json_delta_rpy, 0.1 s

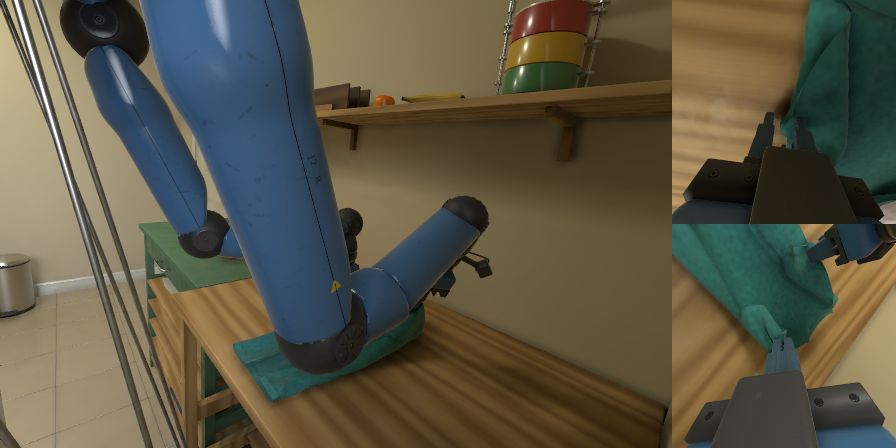R 545 -104 119, 16 44 -89, 52 73 45, 2. L 523 104 22, 0 6 -100, -10 -99 -6, 27. Base. Camera 6 -446 397, 65 73 -21, 75 -65 8

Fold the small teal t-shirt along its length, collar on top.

{"right": {"grip": 0.06}, "left": {"position": {"x": -0.2, "y": -1.0, "z": -0.2}, "grip": 0.22}}
